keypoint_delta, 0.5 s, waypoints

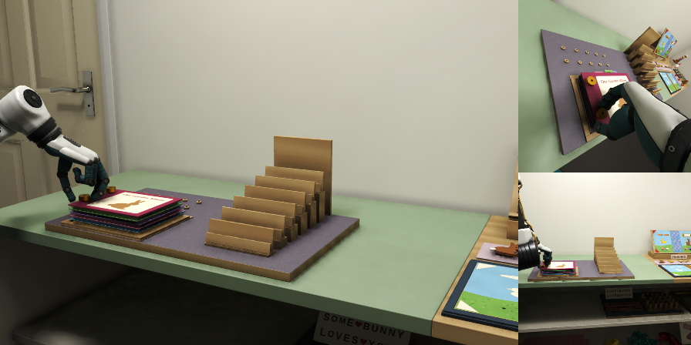R -386 321 1197, 0 100 -1, 96 0 27, 31, tips 14 24 124, 24 69 125, 7 70 125, -10 41 61, -21 39 56. Base. Camera 400, 0 23 97, 100 1 0

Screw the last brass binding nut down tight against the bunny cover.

R501499496540501470459500533t501500500i499500500m500499501r500500503l500499503 B500500500
